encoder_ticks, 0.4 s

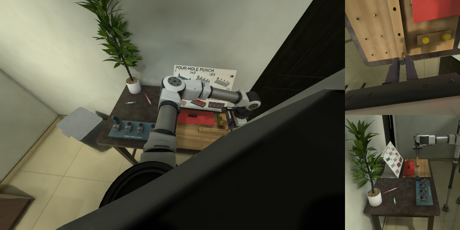R joints 28 91 102 94 90 78 -1, 392 -519 97, 0 0 -100, 86 -50 1, 15. Torso joints 663. Camera 236 -35 697, 53 -28 -80, -47 -88 0
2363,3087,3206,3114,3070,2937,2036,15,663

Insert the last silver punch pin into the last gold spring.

2196,3133,3187,3279,3053,2945,2043,9,664
